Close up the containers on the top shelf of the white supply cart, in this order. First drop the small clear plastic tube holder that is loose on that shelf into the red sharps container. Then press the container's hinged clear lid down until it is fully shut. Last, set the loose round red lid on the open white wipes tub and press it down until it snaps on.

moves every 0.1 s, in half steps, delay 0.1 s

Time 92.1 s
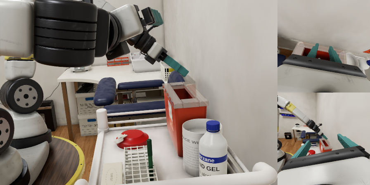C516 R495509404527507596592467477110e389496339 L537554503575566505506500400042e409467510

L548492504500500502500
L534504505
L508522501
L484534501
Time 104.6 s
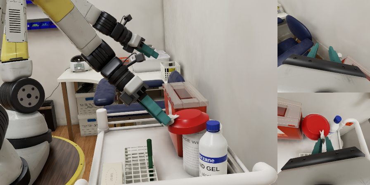C516 R517577443566573481520459411016e429468408 L512547569568558545555500416042e396464505

R532500503
R522500500500500500500
R512500499500500504500
R506498499499500510500
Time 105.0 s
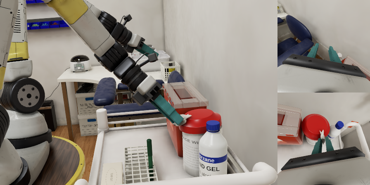C516 R524578444566573481520459411016e434470408 L512547569568558545555500416042e396464505

R504498500501500516500
R502500500501500516500
R500504500499500512500
R498506500499500506500
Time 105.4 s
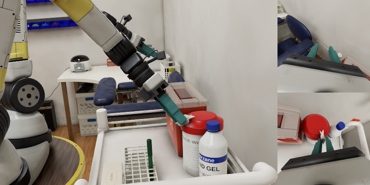C516 R525578444558579481523461411016e435471407 L512547569568558545555500416042e396464505

hold
R496502498500500502500
hold
hold
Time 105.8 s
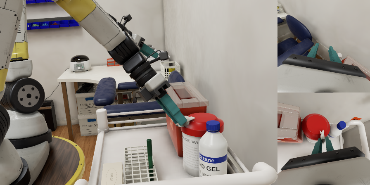C516 R525579444556581481524462411016e436471407 L512547569568558545555500416042e396464505

R498500500500498500518
hold
hold
hold
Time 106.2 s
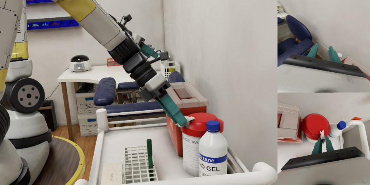C516 R525579444556581481525462411016e436471407 L512547569568558545555500416042e396464505

hold
hold
R498494500
R496478506
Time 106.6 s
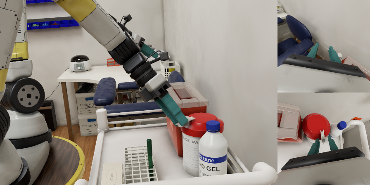C516 R525579444556581481525462411034e436471407 L512548569568558545555500416042e396464505

R495464512
R499462514504500498500
R509468515510500497495
R523480514519498494500
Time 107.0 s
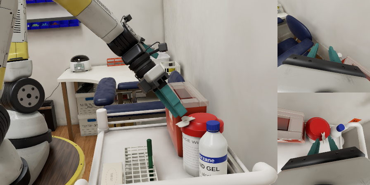C516 R525572447557581483525464410034e433470407 L512547569568558545555500416042e396464505

R533488513527496490500
R539492511533496487495
R541490514535496487500
R541490514535496487495
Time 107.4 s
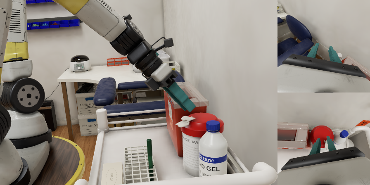C516 R533570450563578501525481405026e431469404 L512548569568558545555500416042e396464505

R539492511531496489500
R529508509523496492495
R522522506512498495500
R512536505506498497500
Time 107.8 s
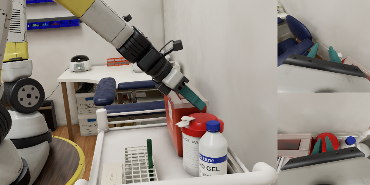C516 R541571452567572518527499404016e433470402 L512547569568558545555500416042e396464505

R508538503
R502536500
R500530498
R498542498500502502497
